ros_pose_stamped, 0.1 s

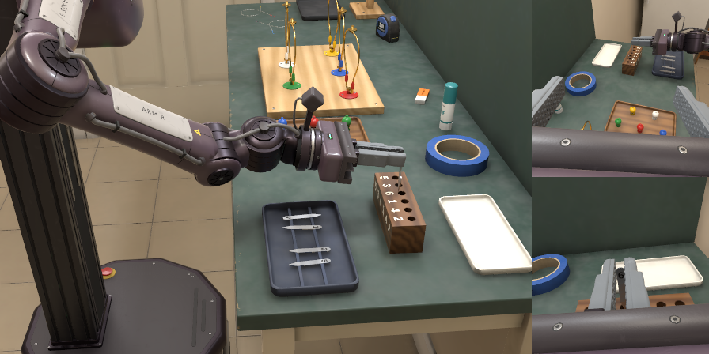R 549 -382 120, 99 -3 -14, -3 -100 0, 8. L 480 83 313, 26 -92 -29, -97 -24 -9, 110. Camera 308 -1204 615, 4 84 -53, 100 -6 -2
right_pose: {position: {x: 0.5493, y: -0.3823, z: 0.1204}, orientation: {x: 0.754, y: -0.012, z: 0.656, w: 0.011}}
right_gripper: {position: 0.0082}
left_pose: {position: {x: 0.4802, y: 0.0834, z: 0.3134}, orientation: {x: 0.616, y: -0.514, z: 0.490, w: 0.340}}
left_gripper: {position: 0.1100}

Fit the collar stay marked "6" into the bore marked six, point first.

right_pose: {position: {x: 0.5565, y: -0.3829, z: 0.1123}, orientation: {x: 0.755, y: -0.012, z: 0.656, w: 0.010}}
right_gripper: {position: 0.0062}
left_pose: {position: {x: 0.4801, y: 0.0833, z: 0.3136}, orientation: {x: 0.616, y: -0.514, z: 0.491, w: 0.340}}
